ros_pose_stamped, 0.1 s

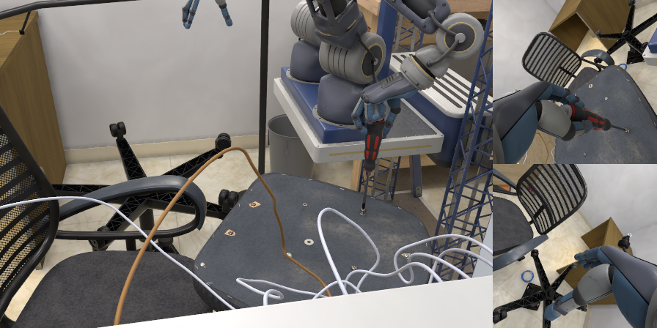R 521 7 951, 0 0 -100, 100 0 0, 81, tips 13 -10 103, 18 89 104, 3 90 105, -11 90 102. L 262 426 857, 4 0 -100, -96 28 -4, 21, tips 13 -20 104, 20 -52 104, 6 -55 104, -8 -37 47. Camera 650 1224 1289, -16 -84 -51, -98 18 1
right_pose: {position: {x: 0.5205, y: 0.0070, z: 0.9512}, orientation: {x: -0.707, y: -0.707, z: 0.001, w: 0.001}}
right_gripper: {position: 0.0806}
right_thumb: {thumb_x: 0.0125, thumb_y: -0.0103, thumb_z: 0.1033}
right_index: {index_x: 0.0178, index_y: 0.0890, index_z: 0.1043}
right_middle: {middle_x: 0.0033, middle_y: 0.0896, middle_z: 0.1053}
right_ring: {ring_x: -0.0106, ring_y: 0.0899, ring_z: 0.1022}
left_pose: {position: {x: 0.2615, y: 0.4257, z: 0.8567}, orientation: {x: -0.598, y: 0.801, z: -0.014, w: 0.016}}
left_gripper: {position: 0.0205}
left_thumb: {thumb_x: 0.0129, thumb_y: -0.0201, thumb_z: 0.1041}
left_index: {index_x: 0.0197, index_y: -0.0518, index_z: 0.1045}
left_middle: {middle_x: 0.0056, middle_y: -0.0547, middle_z: 0.1045}
left_ring: {ring_x: -0.0083, ring_y: -0.0365, ring_z: 0.0471}

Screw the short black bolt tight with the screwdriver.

right_pose: {position: {x: 0.5205, y: 0.0072, z: 0.9516}, orientation: {x: -0.707, y: -0.707, z: 0.000, w: 0.000}}
left_pose: {position: {x: 0.2595, y: 0.4245, z: 0.8562}, orientation: {x: -0.375, y: 0.927, z: -0.020, w: 0.009}}
left_gripper: {position: 0.0053}
left_thumb: {thumb_x: 0.0134, thumb_y: -0.0428, thumb_z: 0.0970}
left_index: {index_x: 0.0190, index_y: -0.0488, index_z: 0.1036}
left_middle: {middle_x: 0.0046, middle_y: -0.0387, middle_z: 0.0966}
left_ring: {ring_x: -0.0083, ring_y: -0.0365, ring_z: 0.0473}
